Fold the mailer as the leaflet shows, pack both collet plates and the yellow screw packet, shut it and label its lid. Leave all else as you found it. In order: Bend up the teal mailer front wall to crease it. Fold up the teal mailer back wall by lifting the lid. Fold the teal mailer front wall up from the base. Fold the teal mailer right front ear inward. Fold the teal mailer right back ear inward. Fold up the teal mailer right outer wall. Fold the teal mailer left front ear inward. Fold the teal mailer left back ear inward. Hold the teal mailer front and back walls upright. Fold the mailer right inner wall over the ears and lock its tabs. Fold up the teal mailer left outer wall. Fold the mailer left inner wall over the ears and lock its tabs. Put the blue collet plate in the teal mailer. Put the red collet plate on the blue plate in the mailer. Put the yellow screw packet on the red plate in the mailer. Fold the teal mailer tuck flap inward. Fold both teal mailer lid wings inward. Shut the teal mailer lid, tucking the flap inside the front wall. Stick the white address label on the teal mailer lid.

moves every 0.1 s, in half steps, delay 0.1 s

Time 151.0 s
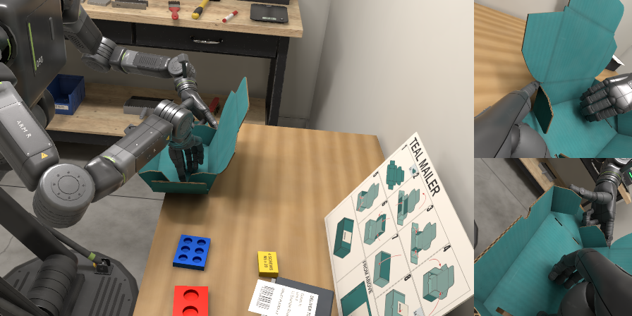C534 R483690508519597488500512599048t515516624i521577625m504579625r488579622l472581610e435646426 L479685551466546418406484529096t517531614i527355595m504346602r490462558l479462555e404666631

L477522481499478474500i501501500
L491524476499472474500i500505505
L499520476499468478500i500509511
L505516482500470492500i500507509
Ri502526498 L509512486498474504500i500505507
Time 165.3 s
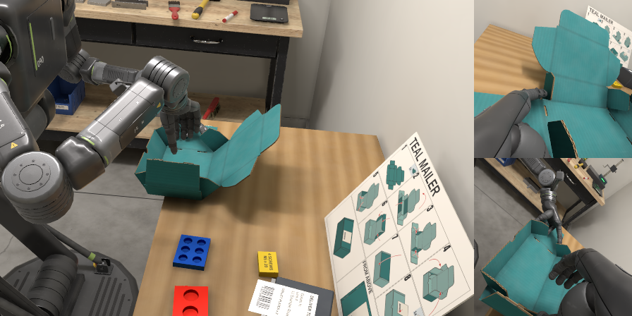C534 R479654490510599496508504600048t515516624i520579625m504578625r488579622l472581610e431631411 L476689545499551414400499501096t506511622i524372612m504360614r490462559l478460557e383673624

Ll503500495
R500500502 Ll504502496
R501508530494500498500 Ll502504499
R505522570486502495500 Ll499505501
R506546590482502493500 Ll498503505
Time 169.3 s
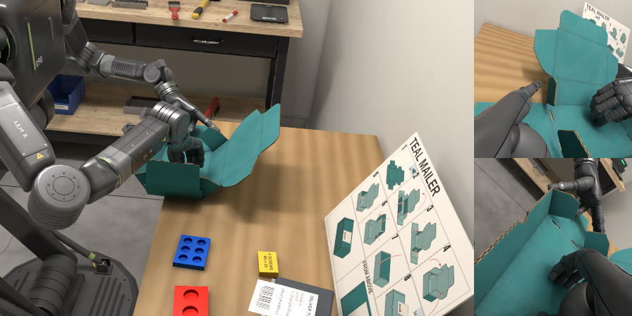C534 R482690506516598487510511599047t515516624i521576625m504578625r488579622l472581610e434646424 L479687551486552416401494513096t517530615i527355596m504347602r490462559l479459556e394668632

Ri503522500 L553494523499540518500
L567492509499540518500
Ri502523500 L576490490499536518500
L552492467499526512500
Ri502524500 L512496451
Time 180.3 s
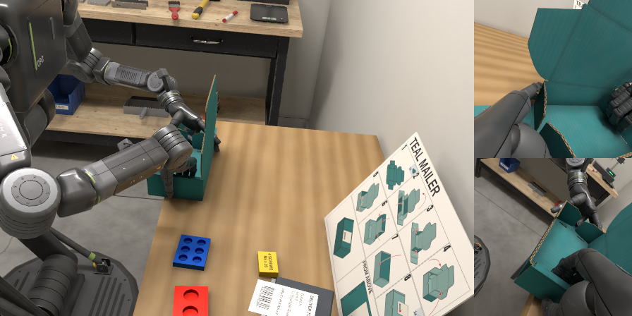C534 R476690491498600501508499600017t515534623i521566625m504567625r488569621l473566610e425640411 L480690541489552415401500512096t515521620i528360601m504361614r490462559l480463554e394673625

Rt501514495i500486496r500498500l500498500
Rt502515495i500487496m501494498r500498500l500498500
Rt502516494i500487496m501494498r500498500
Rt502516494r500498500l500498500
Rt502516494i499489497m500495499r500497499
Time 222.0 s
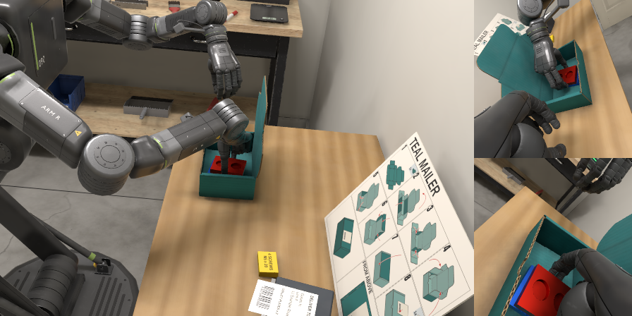C534 R511688520504600500518499598061t515507624i523583626m507583625r490543556l478542551e450641444 L502663572505600500462502592022t515472624i521435625m504434625r487435622l472432609e434647633

hold
Rt500509500i500496500m500495499
Rt499500500i500499500m500499500
R498496498t500499500i500501500m500501500
R498494498t500499500i500502500m500502500
R496476498t500499500i500503500m500503500
R492450498498498496500t500498500i500503500m500503500
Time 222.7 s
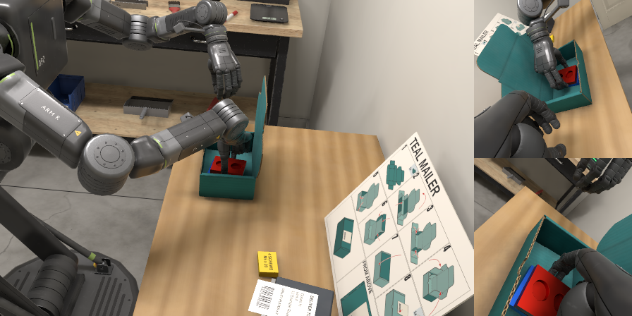C534 R511688520504600500518499598065t515505624i523585626m507585625r490543556l478542551e450641444 L502663572505600500462502592022t515472624i521435625m504434625r487435622l472432609e434647633

R486422495498498494500t500493500i500509500m500509500r500498504l501498502
R475404489498498490500i500509500m500509500r500499504l500499503
R470404463500508492500r500498507l501498505
R466416428500522492500t500499500l500499503e470466415
R470442387502538498500r500500504
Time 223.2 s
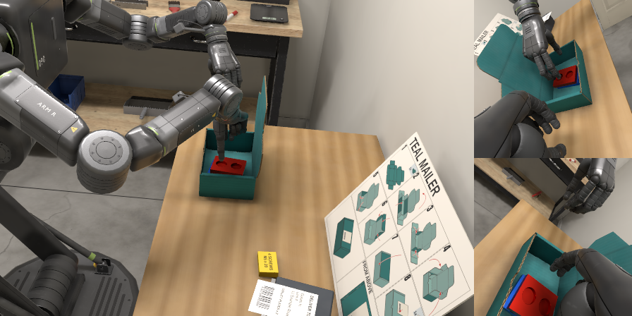C534 R506669516509600498520500598082t515498624i524595626m507595626r490541561l479540555e448634433 L502663572505600500462502592022t515472624i521435625m504434625r487435622l472432609e434647633

R477468361502550500500r500500502l500500502
R485488351504558504500r500500502
R488496346504560504500r500500502
R501494352504562504500r500500502l500500502
R519492359502562504500
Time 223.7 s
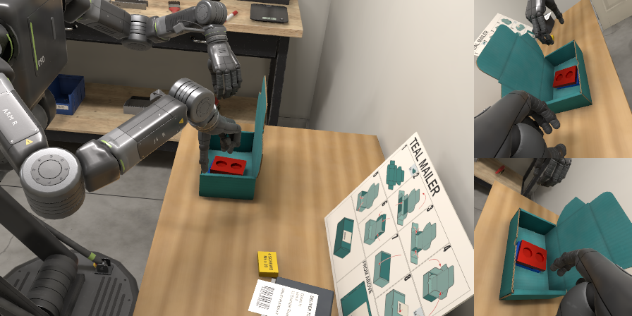C534 R502663483508600497559498581082t515498624i524595626m507595625r490541565l478540558e429630409 L502663571505600500462502592022t515472624i521435625m504434625r487435622l472432609e434647633

R552490373502562504500r500499501
R585490388504562504500l501499501
R605494401504562504500e531488516
R615504404502564504500
R605526405502564504500
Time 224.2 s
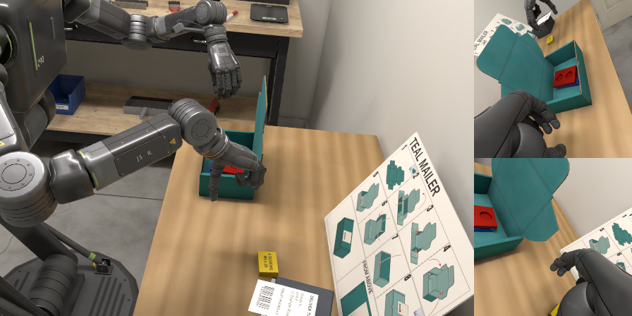C534 R518662455503600498591498542082t515498624i524595626m507595625r490540566l479539560e429627408 L502663571505600500462502592022t515472624i521435625m504434625r487435622l472432609e434647633

R585556404502564502500
R554560421502550502500
R526540455500528500500
R507512486
hold
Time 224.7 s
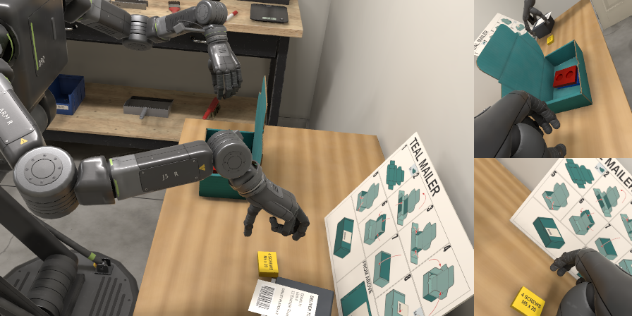C534 R534672437499600500600501505082t515498624i524595626m507595625r490540566l479539560e434629413 L502663571505600500462502592022t515472624i521435625m504434625r487435622l472432609e434647633

hold
hold
hold
R498498504
hold
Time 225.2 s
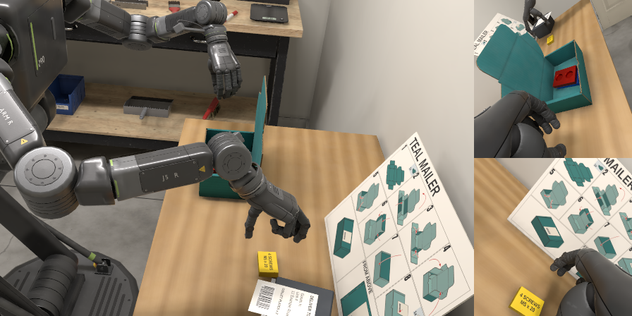C534 R534672437500600499600500504082t515498624i524595626m507595625r490540566l479539560e434630413 L502663571505600500462502592022t515472624i521435625m504434625r487435622l472432609e434647633

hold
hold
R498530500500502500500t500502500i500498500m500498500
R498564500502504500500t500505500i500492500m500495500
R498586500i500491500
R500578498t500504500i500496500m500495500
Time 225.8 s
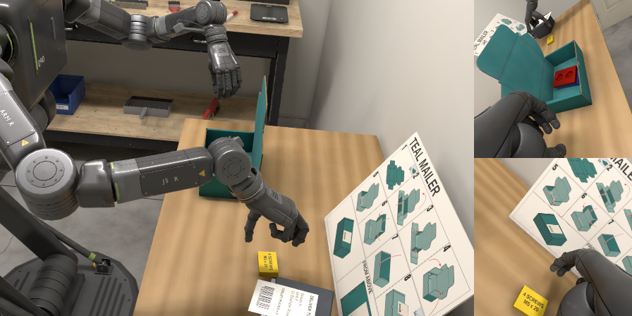C534 R534680438500600500600500503075t515501625i523591626m507592625r490540566l479539560e434633415 L502663572505600500462502592022t515472624i521435625m504434625r487435622l472432609e434647633

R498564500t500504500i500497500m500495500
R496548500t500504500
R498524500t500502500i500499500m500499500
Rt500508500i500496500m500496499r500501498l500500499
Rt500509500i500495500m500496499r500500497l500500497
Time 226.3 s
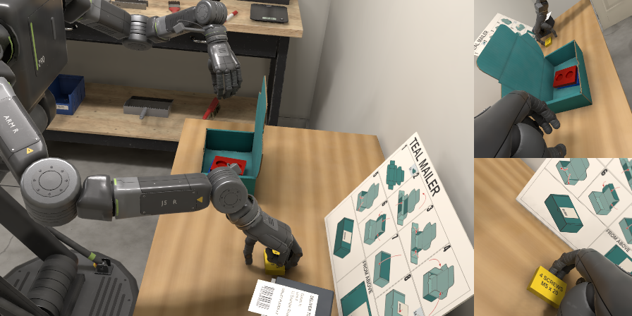C534 R534692437500600500600500503066t515506624i523587626m507587626r490540566l479539560e433638417 L502663571505600500462502592022t515472624i521435625m504434625r487435622l472432609e434647633

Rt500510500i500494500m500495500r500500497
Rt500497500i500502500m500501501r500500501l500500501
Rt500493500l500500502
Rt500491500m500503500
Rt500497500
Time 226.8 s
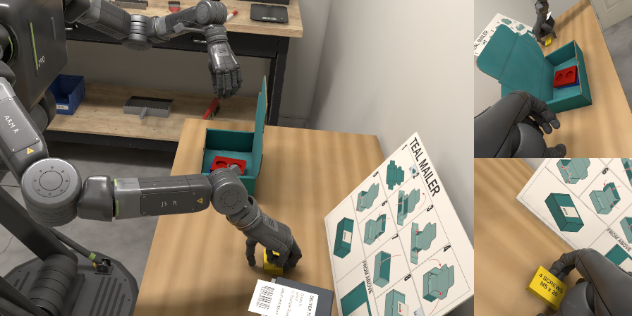C534 R534692437500600500600500503059t515511625i524585626m506584625r490540565l479539559e433638417 L502663571505600500462502592022t515472624i521435625m504434625r487435622l472432609e434647633

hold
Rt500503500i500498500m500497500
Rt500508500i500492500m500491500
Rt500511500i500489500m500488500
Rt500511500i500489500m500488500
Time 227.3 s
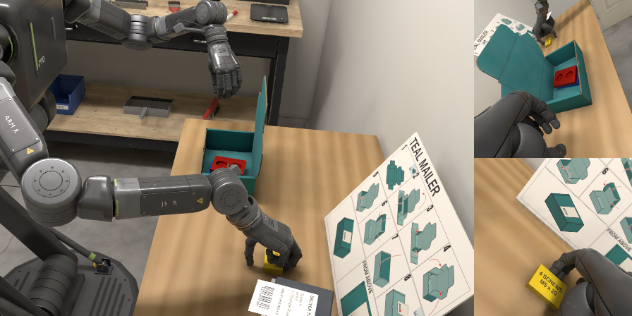C534 R534692437500600500600500503055t515511625i524582626m507580625r490540566l479539559e433638417 L502663571505600500462502592022t515472624i521435625m504434625r487435622l472432609e434647633

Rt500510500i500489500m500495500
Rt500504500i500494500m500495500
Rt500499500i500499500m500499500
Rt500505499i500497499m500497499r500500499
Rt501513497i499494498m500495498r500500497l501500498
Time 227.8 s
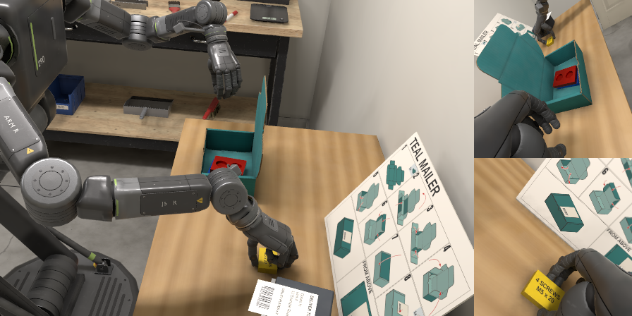C534 R534692437500600500600500503039t515518625i524573626m507571625r490540566l479539559e433637417 L502663572505600500462502592022t515472624i521435625m504434625r487435622l472432609e434647633

Rt501518496i499492498m499492497
R498492500t502516497r500500497l501501497
R498464500t502516497i499490499m499491498r500500497l501500497
R498428500m500491498e503470484
R498396502i499490498r500500497l500500498e505456480
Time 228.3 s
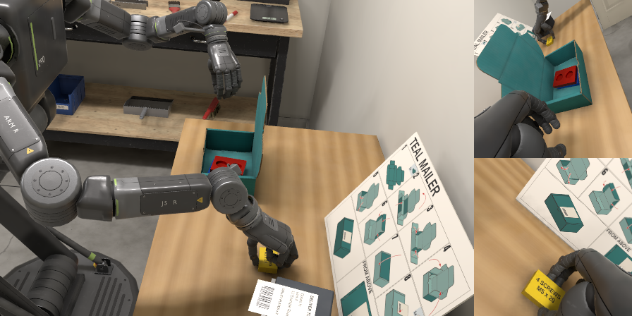C534 R534689437500600500600500503035t515521624i524572626m506570625r490540562l479539556e433635416 L502663571505600500462502592022t515472624i521435625m504434625r487435622l472432609e434647633

R494382506500496500500t501517496r500500497l500500498
R484386531500486500500
R467400554500474500500i499492498r500501497l500501498
R442432577498460498500
R420460584498452498500
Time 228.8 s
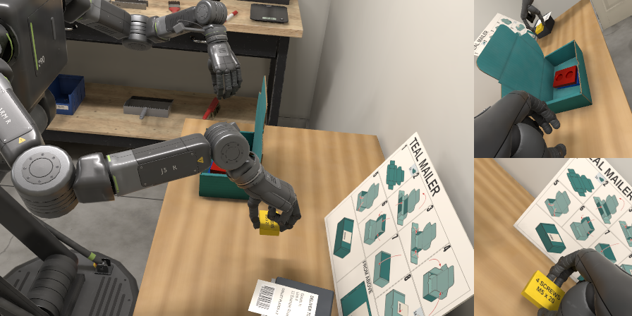C534 R531666442501600500599499511035t515520624i523571625m506569625r491540558l479540553e434628412 L502663571505600500462502592022t515472624i521435625m504434625r487435622l472432609e434647633

R400488585498448498500r499501499l500501499
R392502583498446498500
R398510585498446498500
R413512596498444498500r500502499l500501499e488504493
R444512613498442500500
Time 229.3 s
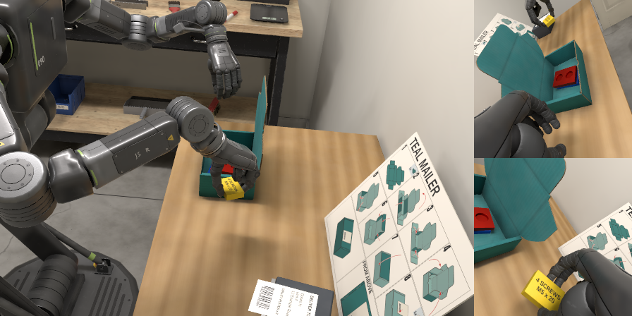C534 R510662462504600498587498550035t515521624i523571625m506569625r490542557l478541552e425628406 L501663571505600500462502592022t515472624i521435625m504434625r487435622l472432609e434647633

R474512625498442500500
R501512632498444498500
R513512632498448498500
R517512633498448498500
R517508631498448498500
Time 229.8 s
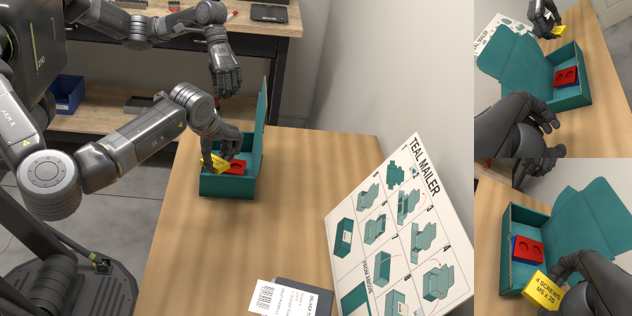C534 R505666494506600498552499585035t515521624i523571625m506569625r490543556l478542551e440633421 L502663572505600500462501592022t515472624i521435625m504434625r487435622l472432609e434647633

R514510629498448498500
R516508623500452496500
R510506582500468496500
R504500536500486498500
hold
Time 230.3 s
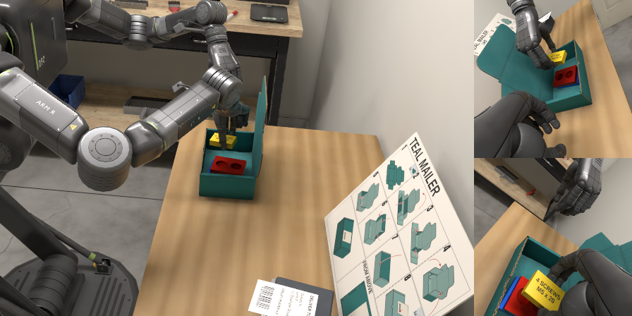C534 R508668520508600499520500598035t515521624i523571625m506569625r490543556l478542551e451634439 L502663572505600500462502592022t515472624i521435625m504434625r487435622l472432609e434647633

hold
hold
hold
hold
R498500496
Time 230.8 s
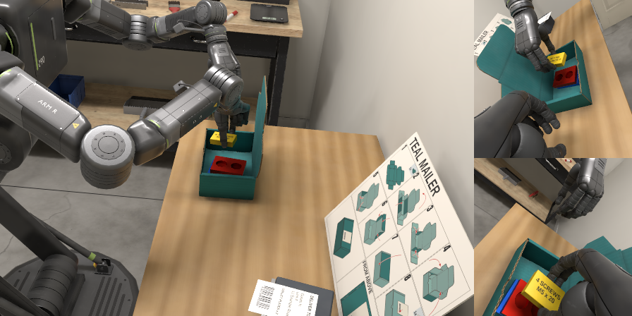C534 R508668520508600499519500598035t515521624i523571625m506569625r490543556l478542551e452633440 L502663572505600500462502592022t515472624i521435625m504434625r487435622l472432609e434647633

hold
hold
hold
hold
R502526498
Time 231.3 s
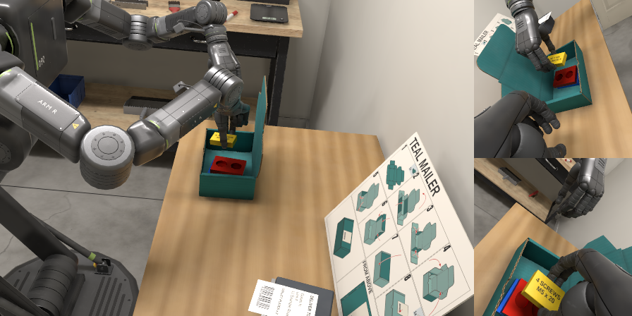C534 R508668520508600499519500598035t515521624i523571625m506569625r490543556l478542551e451634440 L502663572505600500462502592022t515472624i521435625m504434625r487435622l472432609e434647633

R506554498500500502500e494518508
R506574498500500506500e495524514
R508568500502500506500
R504554500502500506500
R502538500
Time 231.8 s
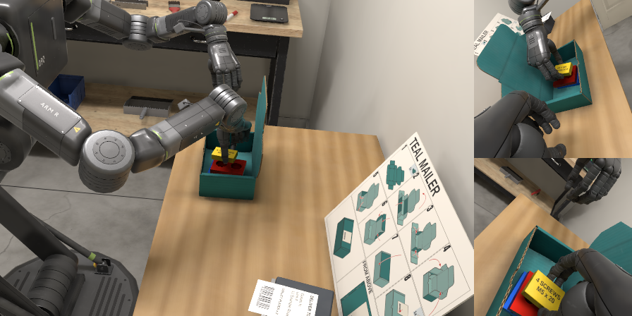C534 R510683520504600499519500598035t515521624i523571625m506569625r490543556l478542551e450639443 L502663572505600500462502592022t515472624i521435625m504434625r487435622l472432609e434647633

R500516498
hold
hold
hold
Rt501509499i500496499m500496499
R498496498t499500500i500499500m500499500
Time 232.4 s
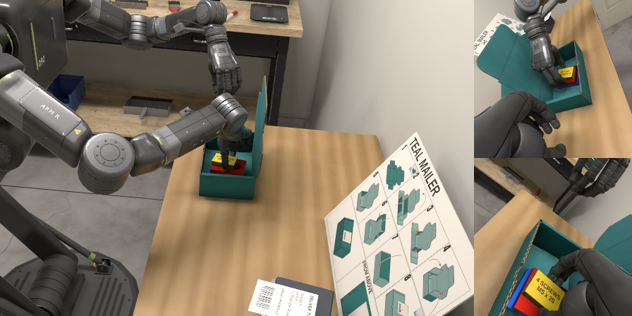C534 R510685520504600499519500598035t515521624i523571625m506569625r490543556l478542551e450640443 L502663572505600500462502592022t515472624i521435625m504434625r487435622l472432609e434647633

R498494498t500499500i500501500m500501500
R498488498t500499500i500502500m500502500
R494468498500498498500t500499500i500503500m500503500
R488442497500498496500t500498500i500503500m500503500
R475416487500498492500t500492500i500508500m500509500r500498504l500499503
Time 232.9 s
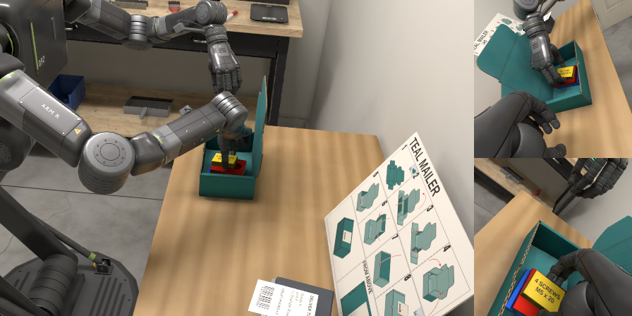C534 R510681520504600499518500598040t515518625i524574625m506572625r490543556l478542551e450638442 L502663572505600500462502592022t515472624i521435625m504434625r487435622l472432609e434647633

R469406472498502492500t500493500i500508500m500509500r500499503
R467418436498506494500t500495500r500498507l501498506
R473442403500512498500m500503500r500500504l500499503e464472416
R482472375502514502500r500500504l500500503
R489486366502516504500r500500502l500500502
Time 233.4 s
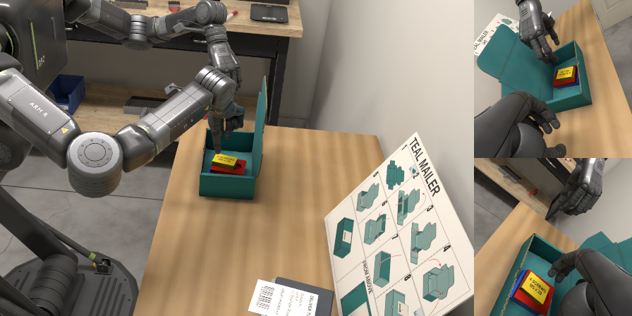C534 R504664506509600498523500597056t515511625i524582625m506582626r490541562l478540556e444631425 L502663572505600500462502592022t515472624i521435625m504434625r487435622l472432609e434647633

R491496364500516506500r500500502
R491494364500518504500
R491496366500516504500r500500502l501500501
R492494376500516504500r500499501
R494496414500510504500r500499501
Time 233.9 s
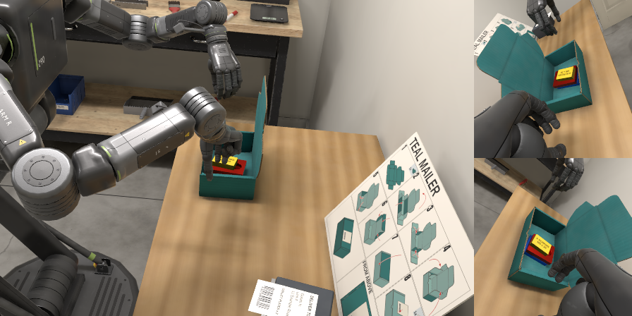C534 R502663475506600498536499593056t515511625i524582625m506582625r490541565l479540558e429629409 L502663572505600500462502592022t515472624i521435625m504434625r487435622l472432609e434647633

Rr500499501l500499501
hold
hold
hold
hold
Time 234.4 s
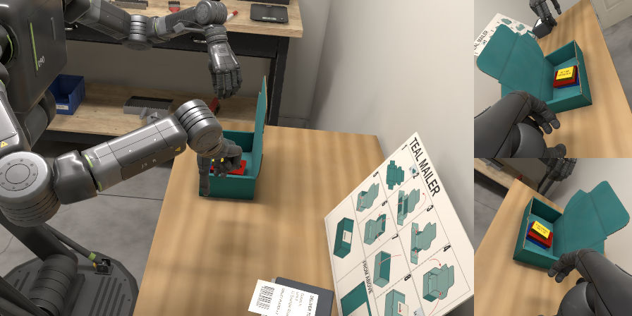C534 R502663467504600498539500592056t515511625i524582625m506582625r490540566l478539559e427628407 L502663572505600500462502592022t515472624i521435625m504434625r487435622l472432609e434647633

hold
R496498500
hold
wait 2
Lt500501500i500498500
Lt500510502i501488503m500494502r500504497l500501500
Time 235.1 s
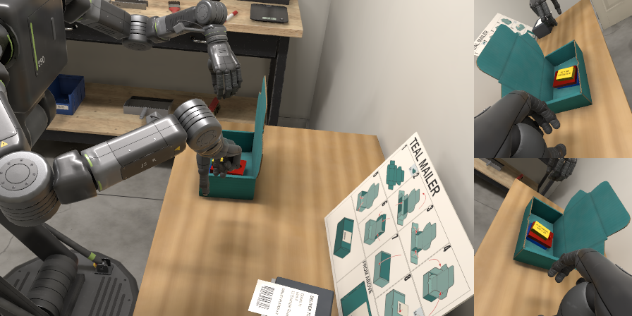C534 R502663467504600498539500592056t515511625i524582625m506582625r490540566l478539559e427628407 L502663571505600500462502592023t515472624i521435625m504434625r487435622l472432609e434647633

Lt500524502i502474502m501480503r501518485l503513495
Lt500534500i502469500m502468502r502526465l507528479
Lt501531497i502472497m502468499r503521455l507528460
Li501483496m502477497r502508464l503516458
Lr500500479l500503474
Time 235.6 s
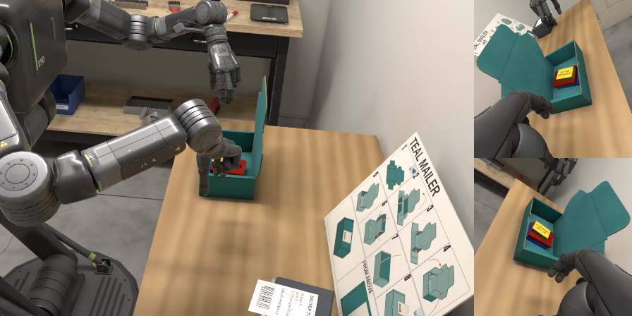C534 R502663467504600498539500592056t515511625i524582625m506582626r490540566l478539559e427628407 L502663571505600500462502592096t515509624i523397625m506398626r490462575l479463572e434647633

Lt500503499i500497499r500499494l500499491
Lr500500498l501500498
Lr500500498l501500498
Ll500500498
hold
R500496500502502500500t500503500i500497500m500497500 L498492496500496500500t500493501i500507501m500503500r500499499l500499499
R508494500516516505500t500505500i500495500m500495500 L497462478496478494500t500487501i500512501m500509500l500499499
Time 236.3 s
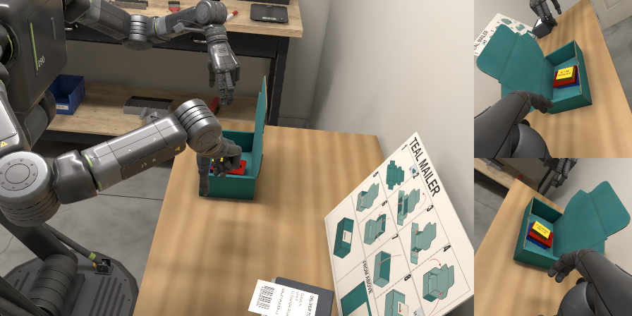C534 R502663467504600498539500592056t515511625i524582625m506582625r490540566l478539559e427628407 L502663571505600500462502592096t515512623i524394624m507394625r490461567l479462561e434647633

R518490499531532511500m500495500 L496428454489458489500t500484501i500515501m500512500
R522490497541544516500t500504500i500495500m500496500e484510493 L495404438485446483500t500487500i500513500m500512500
R522490497543546516500t500501500i500499500m500499500e482510491 L497402434483442483500t499487500i500512500m500512500
R522490497541546516500t501509499i500495500m500495499r500500499l500500499 L505410432485442483500t499486500i500512500m500512500
R524490499541546516500t500501500i500499500m500499500r499500500l501500500 L517422429485442483500t500486500i500512500m500512500
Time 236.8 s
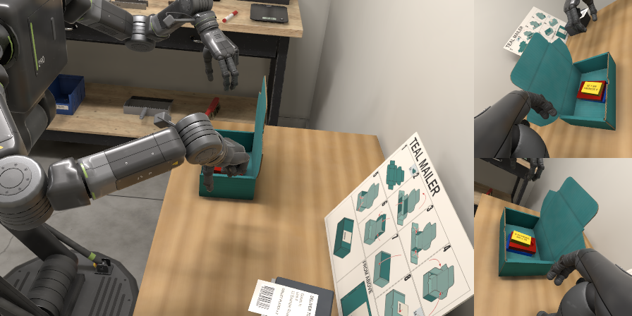C534 R506661468498597524564483575045t515516625i524576625m506576625r490540566l478539559e423631405 L502646560516599495433515572063t515491624i523415625m506411625r490460566l479461560e440647628

R524490499543546516500t500506499i500496499m500497499r500500499 L532432424485442483500t500495500i500511500m500512500
R522492499543546516500t500498500i500501500m500502500r500500501l500500501 L544440422483440483500t500497500i500505500m500511500
R520492499543544516500 L554448417483440481500t500498500i500503500m500505500
R518492501541544514500 L560454417485442481500m500504500
R518492501541546514500i500501500 L566462419485444481500t500501500m500501500
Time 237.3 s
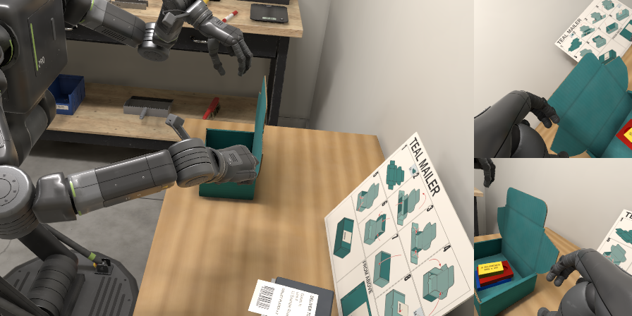C534 R512659469500582557588473539041t515519624i524575625m506575625r490540566l478539560e418635404 L512631541533594495411533531040t515481624i523427625m506426625r490460566l479461560e455644605

R518492503541546514500 L568474425487450483500t501493499i500505499m500505499r500500499l500500499e539470400
R520492503541546516500 L565504445491466482500t500498500i500501500m500501500r500500499l500500499e523474443
R518492505543544516500 L558532465495484482500t500493499i500503499m500503499e505494480
R518492505541546516500 L537558488499494478500t500502501i500498501m500499501r500500501l500500501
R516494509541546516500 L516562499499500476500t500502500r500500501l500500501e467554514
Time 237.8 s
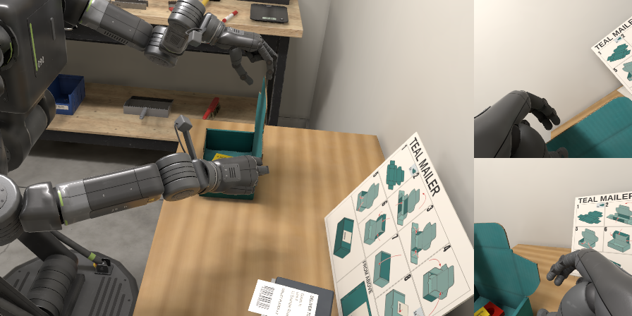C534 R517657469517560578598480495042t515519624i524575625m506575625r490540567l478539560e413636403 L528631526546589498411546501032t515476624i523430625m506429625r490460565l479461559e459642592

R519492511541544516500e491532512 L500544504499500480500e471548511
R519494519541542514500e492572536 Le484526505
R528502537533540510500
R537506560520538507500
R532508577510540504500e517636641 L498500502
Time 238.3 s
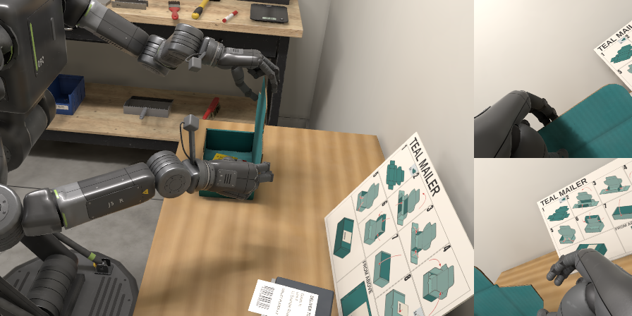C534 R524656474539538584591497459042t515519624i524575625m506575625r490540567l478539560e413652413 L529637526556583498417556501036t515479624i523428626m506428626r490460566l478461560e455648593

R516504577504546502500e506634666
R501500552502538500500
R497496522500522500500
hold
hold
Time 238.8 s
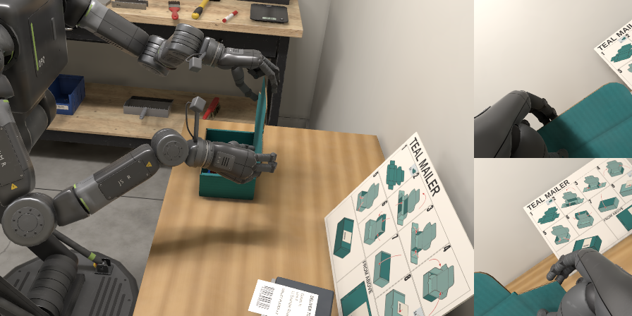C534 R528656486559536572577500437042t515519624i524575625m506575625r490540567l478539560e414670436 L529638527556583498417556501036t515479624i523428626m506428626r490460566l478461560e455648593

hold
hold
hold
R496496506 L496496504
hold
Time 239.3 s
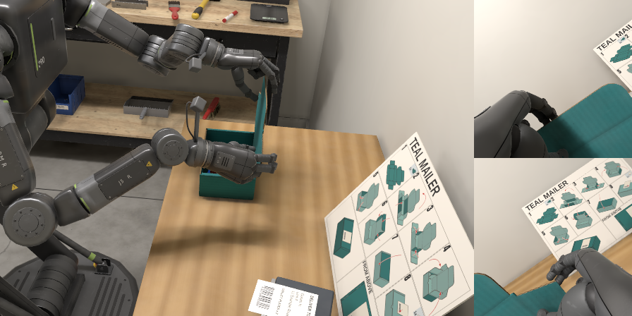C534 R528657486559536572577500437042t515519624i524575625m506575625r490540567l478539560e414670436 L529638527556583498417556501036t515479624i523428626m506428626r490460566l478461560e455648593

R498498504
hold
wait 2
L502498502502502498500t500495501i500506500m500506500
L504498500504504494500
L502498500502502490500t500495500i500507499m500506499
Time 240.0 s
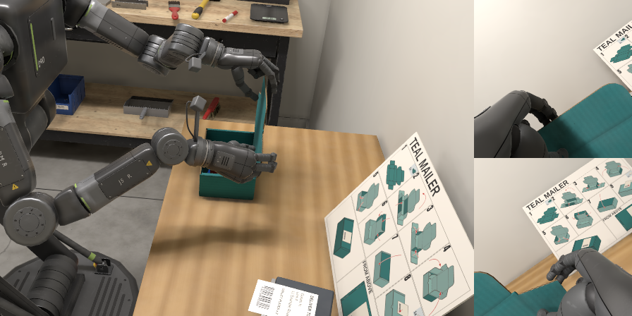C534 R528657486559537572577500437042t515519624i524575625m506575625r490540567l478539560e414670437 L529638527556583498417556502032t515477625i524431626m506431626r490460566l478461560e455648594

L496500500501500486500t500494500i500507500m500506500
L492500502499500486500t500494500i500506500m500506500
L492500502499500488500t500495500i500505500
Lt500495500i500506500m500506500
L496498500500500496500t500494500i500506500m500506500
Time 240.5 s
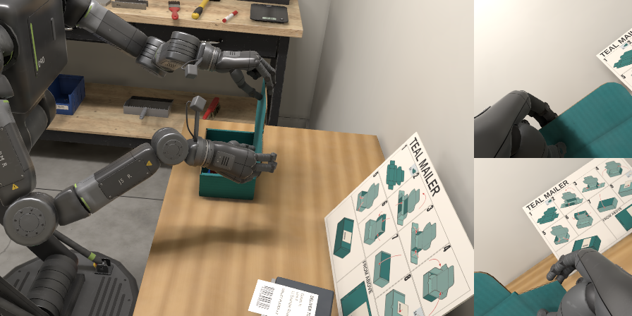C534 R528657486559537572577500437042t515519624i524575625m506575625r490540567l478539560e414670437 L529638527564577498423564503014t515469625i524440626m506440626r490460566l478461560e454650595

Lt500499500i500501500m500506500
Lm500506499
Lt500495499i500504499m500501500
Lt501488497i499508498m500503498r500500499l501500499
Lt501481494i498511497m499505497r500500497l501500497
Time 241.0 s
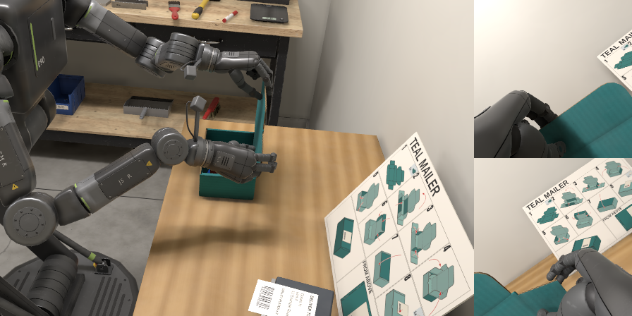C534 R528657486559537572577500437042t515519624i524575625m506575625r490540567l478539560e414670437 L529638527564576499424564503008t515467625i524442626m506446625r490460566l479461560e453650595

Lt502476491i497513495m499508495
Lt502478492i498511496r500500497
Lr500500497l501500497
Li499507498r500500497
Lr500500497
